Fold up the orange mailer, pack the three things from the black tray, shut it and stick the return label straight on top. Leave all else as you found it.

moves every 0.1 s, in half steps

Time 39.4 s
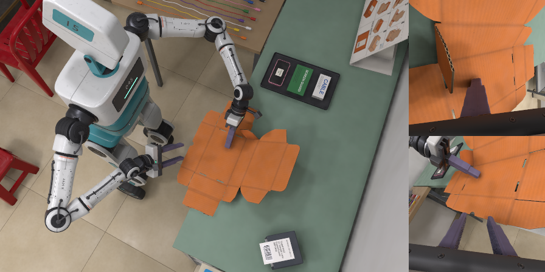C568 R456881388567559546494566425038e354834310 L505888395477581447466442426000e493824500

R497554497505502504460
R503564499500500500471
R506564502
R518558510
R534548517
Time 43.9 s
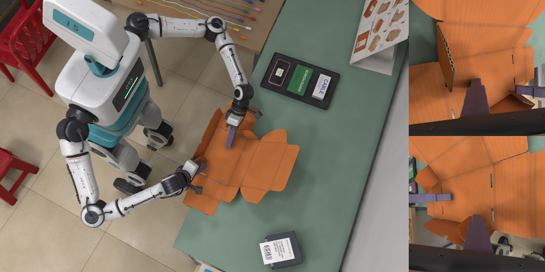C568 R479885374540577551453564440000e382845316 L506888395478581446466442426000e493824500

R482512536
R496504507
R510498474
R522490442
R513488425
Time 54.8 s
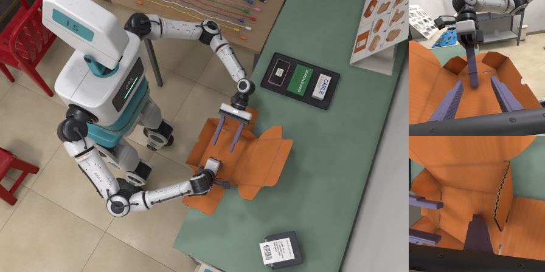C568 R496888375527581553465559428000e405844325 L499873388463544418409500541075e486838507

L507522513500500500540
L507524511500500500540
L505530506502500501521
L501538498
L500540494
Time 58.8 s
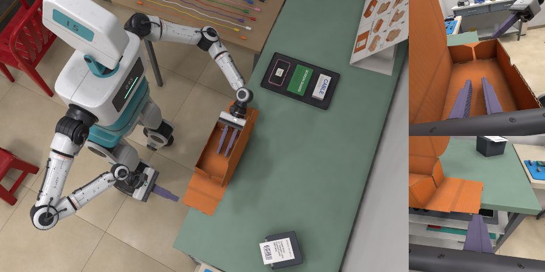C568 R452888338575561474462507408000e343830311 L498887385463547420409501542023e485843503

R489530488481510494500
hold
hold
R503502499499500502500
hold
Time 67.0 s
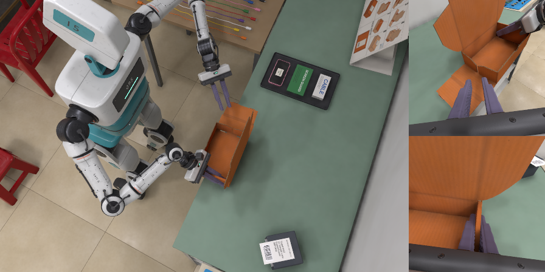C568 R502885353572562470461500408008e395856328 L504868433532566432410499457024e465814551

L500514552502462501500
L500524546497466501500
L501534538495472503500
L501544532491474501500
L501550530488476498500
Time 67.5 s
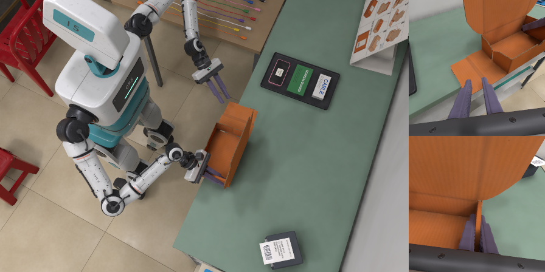C568 R502885353572562470461500408008e395856328 L503876445550564442426497432024e459813556

L499544523487476494500
L499534516491476489500
L500526513494474486500
L500524513495474484500e520548477
L500524513497476489500
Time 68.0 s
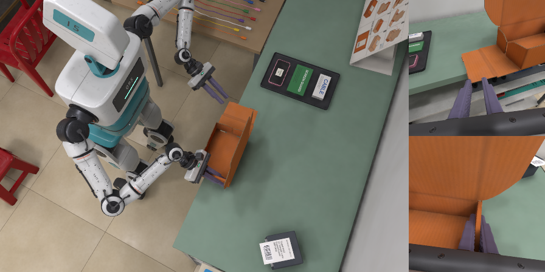C568 R502885353572562470461500408008e395856328 L503885450569554451443497418024e461822553

L500524513503476497500
L498526514506474502500
L500524515505476504500
L499518510503484503500
hold
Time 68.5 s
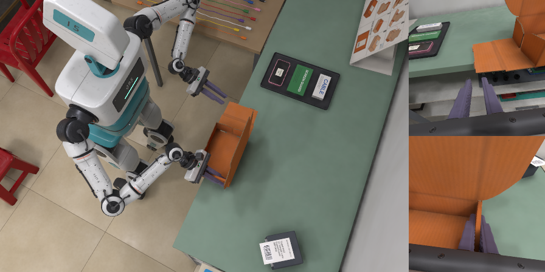C568 R502885353572562470461500408008e395856328 L503891453577555467461499408024e465833546

L500502500502498501500
hold
hold
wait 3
L501498498
hold
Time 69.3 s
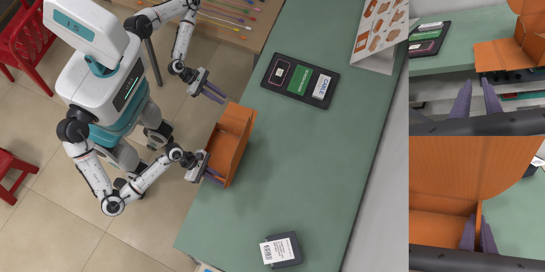C568 R502885353572562470461500408008e395856328 L503891453577555468462500407024e465834545

hold
hold
L516512495500500500540
L535524488500500500540
L543530484500500500540
L538522487500500500540
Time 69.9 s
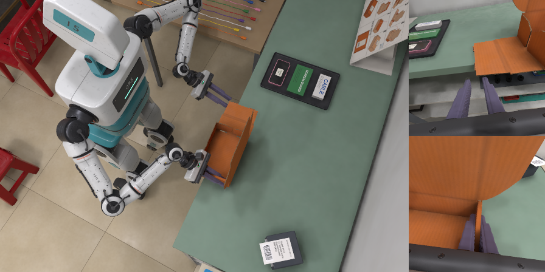C568 R502885353572562470461500408008e395856328 L509896451577555469462500407038e467835543

L523490495499502502527
L510456501501502504500
L504440501503508505500
L505444497505516506500
L507450492504526508500
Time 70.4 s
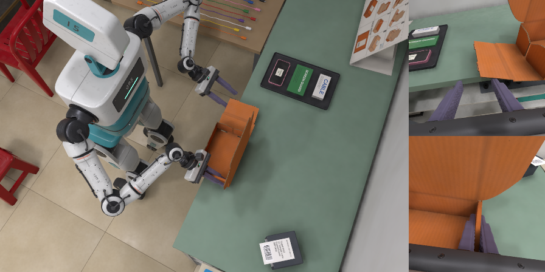C568 R502885353572562469460501408008e395856328 L512886450573558465456500410065e467827547

L509456486504532508500
L507454477505536506500
L506452468503536505500
L504448459501532504500
L502450454501528503500
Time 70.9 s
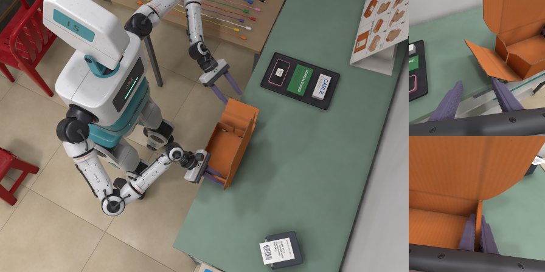C568 R502885353572562469459501409009e395856328 L514873443555564446430500428065e464815552

L499454449502522501500
L497460444500514500500
L502468442500508500500e544506461
L506476441498504499500
L510480436496498499500
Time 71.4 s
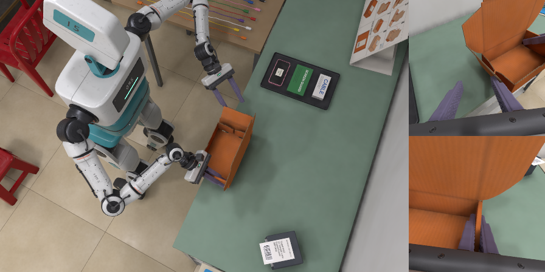C568 R502885351572562468459501409009e395856328 L514863429548565441422501438064e473816544

L511486430496496499500
L512496422496494499500
L512508416496490501500
L509518417496486501500
L515520446501478498500
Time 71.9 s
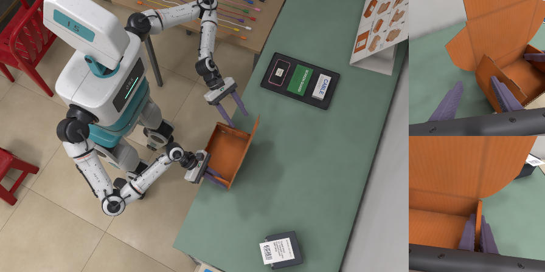C568 R502885352572562467459499409009e395856328 L518862412552564443427499432065e485823525

L508522463499470497500
L504528474498462499500
L505538483499460497500
L512548487497462495500
L522556496497468495500e493538448
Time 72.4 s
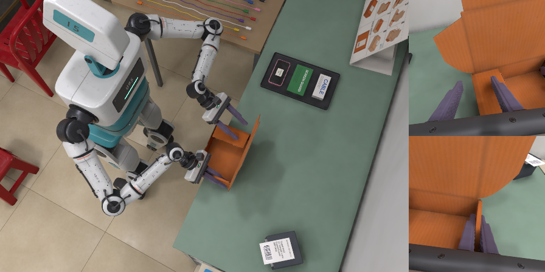C568 R502885352572562469460500408008e395856328 L520870404568562462451500413065e489834504

L525560506499474497500e491530468
L521552507501486498500e490524484
L515542500e494516494
L511536497e495512496
L509532497500498500500e495512496
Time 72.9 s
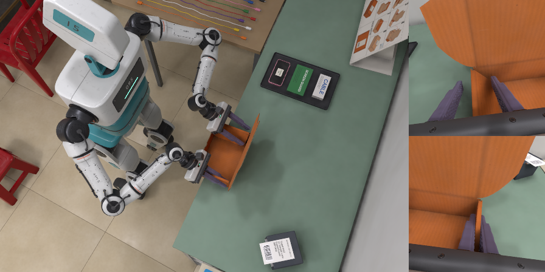C568 R502885353572562469461500408008e395856328 L525882404574560469462500408065e487840499

L505522497
hold
hold
L501500503
L501500503500500500460
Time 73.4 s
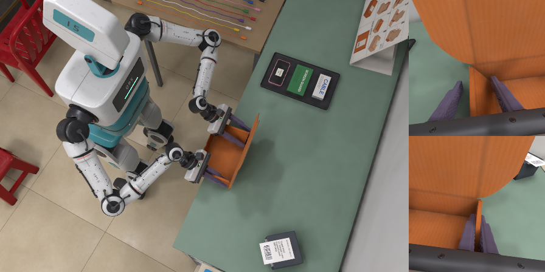C568 R502885353572562469461500408008e395856328 L525885403574561470462500407066e487841498

L499500502500500500460
L495498503500500500460
L493498502
L493500502
L497500501502500501460
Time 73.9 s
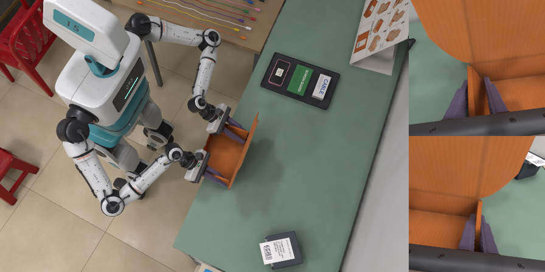C568 R502885354573562471462501407008e394856328 L524885404573560469462499408028e486841498

L501500504502500501472
L501500503
R500502492
R509502492497504501500 L513502500503502499500
R521502500500506500500 L519500491500506500500
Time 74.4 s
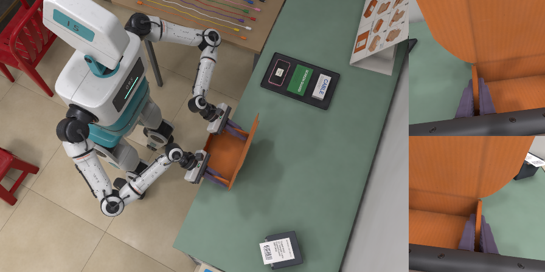C568 R502885352573562470462500408008e395856328 L525885404574561470462500407009e487841499

R527502502500506500500 L528498492500508500500
R525502501500506500500 L525500493
R516502501 L513500493498504499500
L502498494
hold
hold
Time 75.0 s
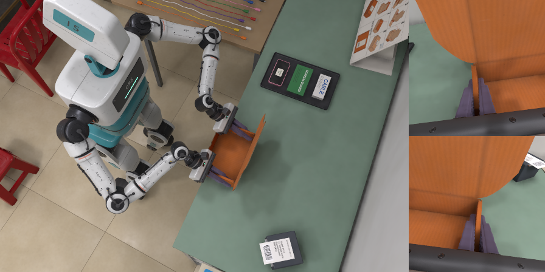C568 R506885353572562468459500409008e399856331 L531885404573561468459500409008e487840500

B504500500
B514500500
B529500500
B543500500
B553500500
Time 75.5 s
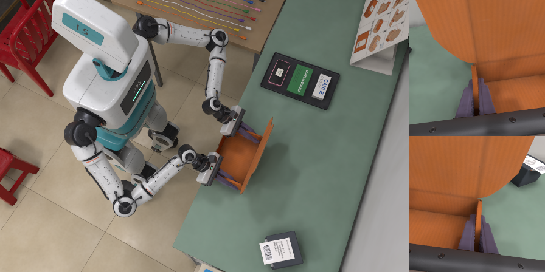C568 R516885348572562468459500409008e409856326 L541885399573561468459500409008e497840496

B557500499
B556500499
B550500500
B541500500
B528500500
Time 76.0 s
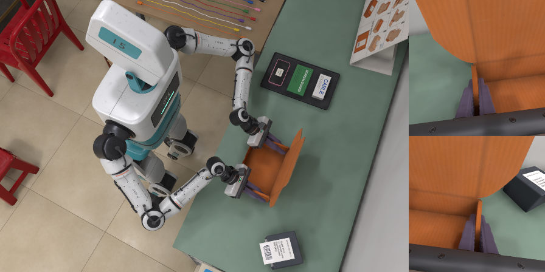C568 R541885337572562468459500409008e434856314 L565885388573561468459500409008e523840484

B513500500
hold
hold
L495498494
hold
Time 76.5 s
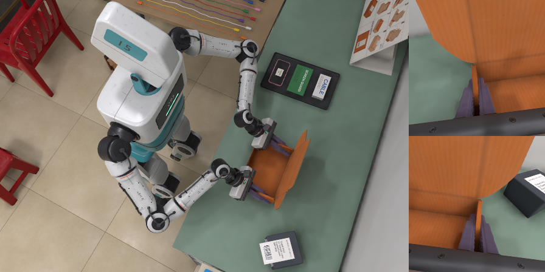C568 R545885335572562468459500409008e437856313 L569885386573560468459500409008e526840482

hold
R500504500495500494507 L498504499498500493507
R500506500492498487500 L494506500496500486500
R501512498489498482500 L492512500495500482500
R501522498487498481500 L490520499496500480500
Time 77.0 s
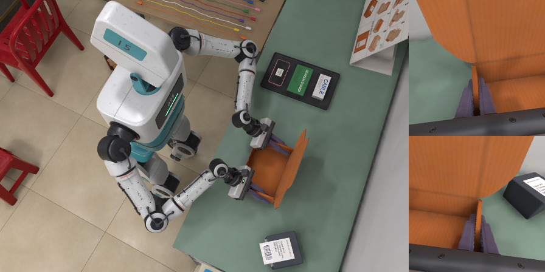C568 R545884335575557466460499408009e435857313 L569884386577555467460501408009e525841483

R501522498490500486507 L490522497498502487507
R501530498 L490530497
R501536498 L492536498500502494500
R499542497 L492544498
R499548497 L492550498
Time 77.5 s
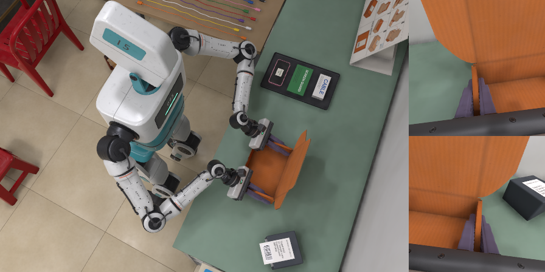C568 R545885335578553466460499408010e434858313 L569884386579552467460501408010e524843483

R501550498 L492552498
R501550498 L493552496
hold
hold
R503546497493502489500
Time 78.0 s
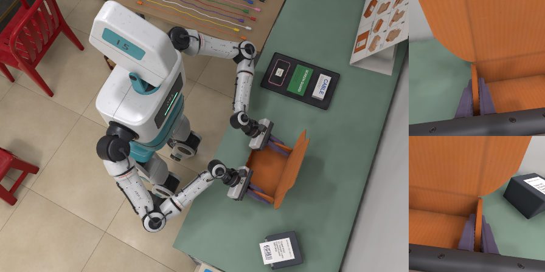C568 R545886335577555466460498408009e434858313 L569885386577554467460501408009e524843482

hold
R503546497493502489523 L495548496497502489523
hold
hold
hold
hold
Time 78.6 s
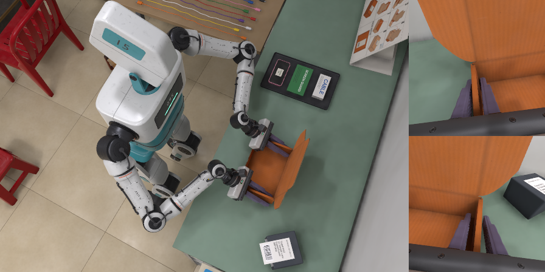C568 R545886335577555466461498408032e434858313 L569885386577554466459502409028e524843483

hold
R501544496
hold
R501526496 L495528503497496489500
R499488497495500488500e489502494 L490492505497494489500e497506497
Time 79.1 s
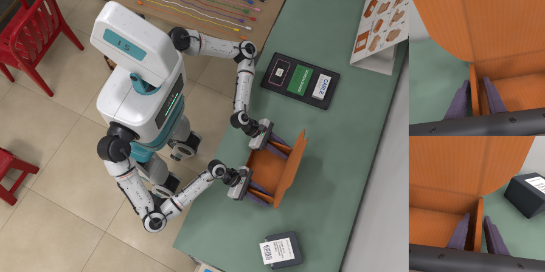C568 R545886335576556467461498408032e434858313 L568886386576556466459502409032e524843483

R489448503497500491500e496488486 L476452509498494493500e504490499
R470416509503502499500 L464416516499496502500e512472502
R453416515508498513500 L454416525504500514500
R451432508509490519500 L461430532509510519500
R457446497506482521500 L473446533510520520500
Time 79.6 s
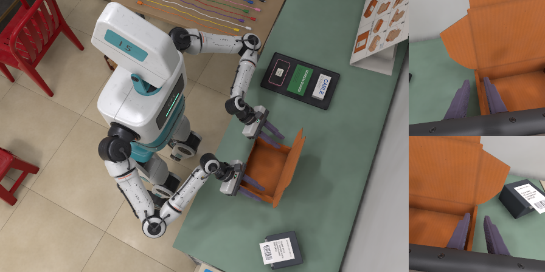C568 R535868337571565474466500406032e436852308 L558867392568565467455501411032e528835486

R464462487505474518500 L487462536510528516500
R473472479503468516500 L496474534508534513500
R474476475503466516500 L499476535508536513500
R477476478502466515500 L502480540510534514500
R483476482500466515500 L510492549513532511500
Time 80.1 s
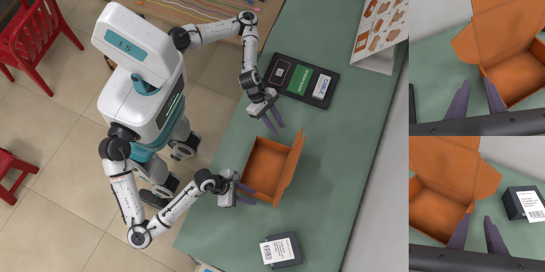C568 R527860332565576496496499400032e427840297 L557860403547577456430502428032e525823505

R488478484497468516500 L518502556515532507500
R493478487493468515500 L525510560517532505500
R495480490491468514500 L528516563520532504500
R497480489491468516500 L528518563520532504500
R499480489491470516500 L530518566520532504500
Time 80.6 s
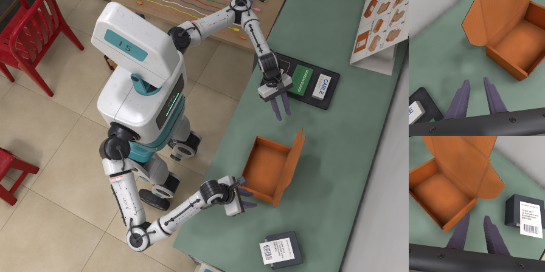C568 R526854328553585509526494404032e429832293 L564863420530586458412508453032e519817517

R497480489489470513500 L529518568520532502500e491482514
R497480489489468513500 L529516568520532502500
R497480489491468514500 L529516568522532503500
R497480489491468516500 L529518568522532503500
R497480489489470515500 L530516566520532502500
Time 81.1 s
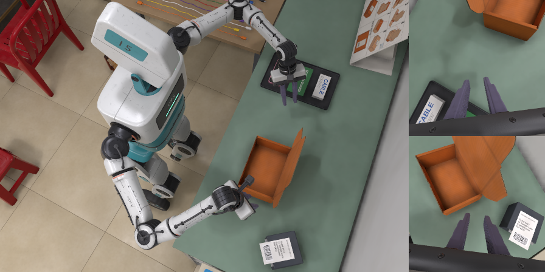C568 R525848325537592515555491417032e438824294 L572868438516594468402511484032e518814520

R498478487489470513500 L531516568520530504500
R495478488491468514500e529462507 L531516568520530504500
R496480486491468514500e529454507 L531516568522532503500
R498480487489470513500e525446506 L531516568522532503500
R498478487489470513500e526448510 L531514568520530502500
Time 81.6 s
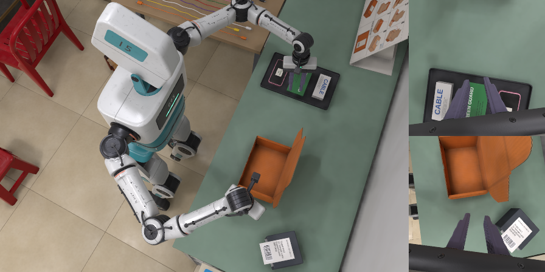C568 R524842322520597515578494438032e446813296 L580872457504599484401507515032e520814517

R497476484489468513500e526448512 L531514568520532502500
R497478484489468515500e525446514 L532514571520532502500e506498489
R497480484489470515500e526450519 L531516568520532502500e512498483
R497480489493476510500e520458515 L527510555518524502500
R498490493496488505500 L514504528510512501500
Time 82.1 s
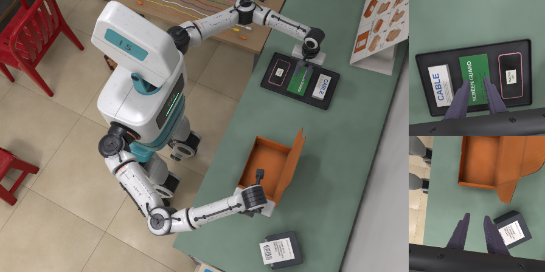C568 R523836318504599510592500460032e452799301 L588875474499600499409500541032e523812512

hold
L500502500
hold
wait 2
R497500501 L497500501
hold
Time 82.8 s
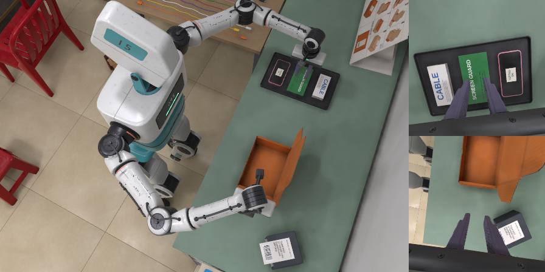C568 R523836318504599510592500461032e452799301 L588875474499600500409499541032e523812512

hold
hold
L502508501501500498540
L504514501501500498540
L506516502500500500540
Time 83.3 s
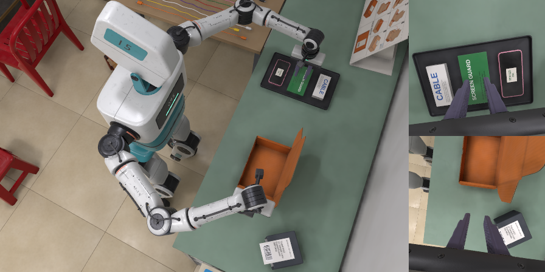C568 R523836318504599510592500461032e452799301 L588876474500600500409500541032e523812512

L506516502500500500540
L504518501500500500540
L504518501500500500540
L504516501
L504516499
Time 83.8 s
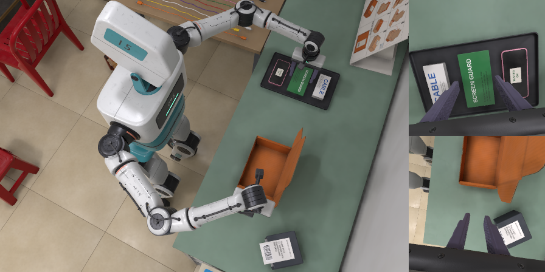C568 R523836318504599510592500461032e452799301 L589881475500600500409500541093e524814511

L503522499
L500528500
L500530500
L500528500
L500518500
